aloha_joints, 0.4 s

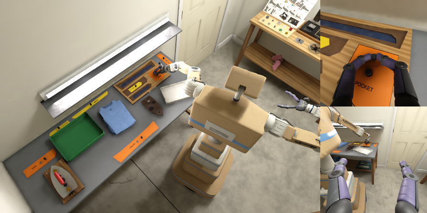R joints 36 72 -28 94 -58 59 132, 368 -282 332, 9 98 -17, 99 -10 -4, 126, tips 0 -74 146, 0 74 147. L joints 58 10 102 53 25 10 38, 323 755 34, -9 78 -62, 99 10 -1, 7, tips 0 13 145, 0 -11 146. Torso joints 540. Base. Camera -822 -1 1684, 44 27 -86, 52 -86 0
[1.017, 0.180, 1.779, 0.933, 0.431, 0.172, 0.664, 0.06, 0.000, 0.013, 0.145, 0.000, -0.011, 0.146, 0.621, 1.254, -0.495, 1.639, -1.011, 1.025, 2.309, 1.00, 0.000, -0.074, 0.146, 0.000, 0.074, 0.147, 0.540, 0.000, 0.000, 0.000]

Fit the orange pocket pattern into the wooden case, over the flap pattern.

[1.016, 0.182, 1.780, 0.928, 0.431, 0.173, 0.665, 0.09, 0.000, 0.016, 0.145, 0.000, -0.015, 0.146, 0.622, 1.253, -0.496, 1.639, -1.012, 1.025, 2.309, 1.00, 0.000, -0.074, 0.146, 0.000, 0.074, 0.147, 0.540, 0.000, 0.000, 0.000]
